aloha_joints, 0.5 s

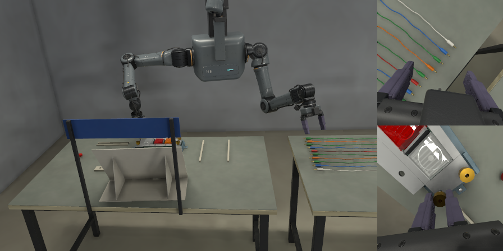R joints 92 109 -121 117 -64 -13 -135, 209 -535 77, 0 1 -100, 77 -64 0, 23. L joints 19 6 21 105 -6 -99 4, 553 435 187, 39 15 -91, 34 -94 0, 94. Torso joints 465. Base. Camera 2117 -220 958, -91 0 -40, 3 100 -7
[0.329, 0.099, 0.364, 1.824, -0.098, -1.734, 0.062, 1.00, 1.604, 1.898, -2.105, 2.041, -1.119, -0.223, -2.359, 0.24, 0.465, 0.000, 0.000, 0.000]

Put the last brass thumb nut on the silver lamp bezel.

[0.329, 0.099, 0.364, 1.824, -0.097, -1.734, 0.062, 1.00, 1.592, 1.878, -2.136, 2.023, -1.074, -0.227, -2.365, 0.16, 0.465, 0.000, 0.000, 0.000]
